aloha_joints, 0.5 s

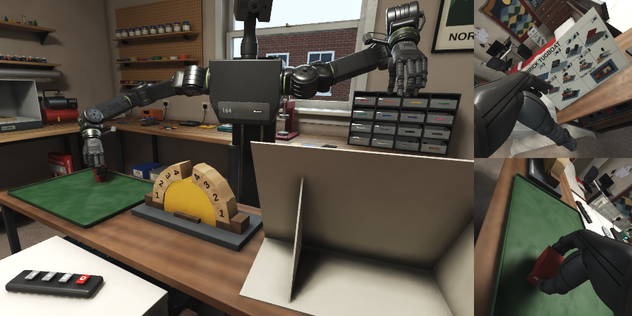R joints 117 114 -132 102 109 -54 -64, 324 -484 44, 0 0 -100, 74 68 0, 41, tips 12 12 105, 20 65 105, 5 65 105, -8 33 55, -18 33 50. L joints 48 117 -30 121 106 -62 17, 375 427 343, 0 0 -100, -100 0 0, 81, tips 13 10 103, 18 -89 104, 3 -89 105, -11 -90 102, -24 -88 86. Torso joints 705. Base. Camera 1098 223 353, -93 -23 -27, -25 97 2
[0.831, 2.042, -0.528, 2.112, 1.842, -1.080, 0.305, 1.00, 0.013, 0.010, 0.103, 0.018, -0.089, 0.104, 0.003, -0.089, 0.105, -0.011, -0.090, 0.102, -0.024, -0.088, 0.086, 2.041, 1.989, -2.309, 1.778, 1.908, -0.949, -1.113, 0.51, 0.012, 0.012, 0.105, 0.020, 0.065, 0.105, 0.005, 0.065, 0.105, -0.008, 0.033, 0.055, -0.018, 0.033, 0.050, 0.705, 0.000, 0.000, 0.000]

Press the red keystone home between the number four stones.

[0.832, 2.042, -0.529, 2.112, 1.842, -1.080, 0.304, 1.00, 0.013, 0.010, 0.103, 0.018, -0.089, 0.104, 0.003, -0.089, 0.105, -0.011, -0.090, 0.102, -0.024, -0.088, 0.086, 1.999, 2.010, -2.171, 1.860, 1.872, -1.014, -0.996, 0.31, 0.013, 0.021, 0.104, 0.020, 0.061, 0.105, 0.005, 0.061, 0.104, -0.008, 0.033, 0.051, -0.018, 0.033, 0.045, 0.705, 0.000, 0.000, 0.000]
